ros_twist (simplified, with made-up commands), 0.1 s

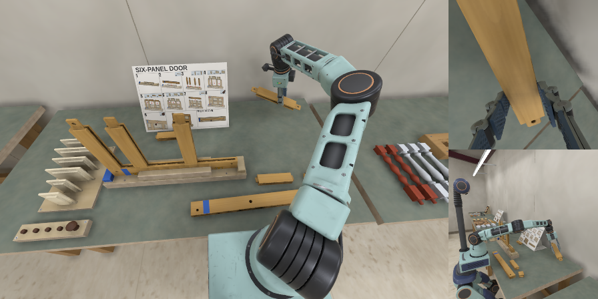R 713 -221 111, 19 -31 -93, 85 -43 32, 47. Base. Camera -6 129 647, 61 -5 -79, -8 -100 0

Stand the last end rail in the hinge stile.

twist: {linear: {x: -0.055, y: -0.017, z: 0.074}, angular: {x: 0.32, y: -0.47, z: -0.41}}
gripper: {position: 0.036}
cmd_vel: {linear: {x: 0.000, y: 0.000}, angular: {z: 0.00}}
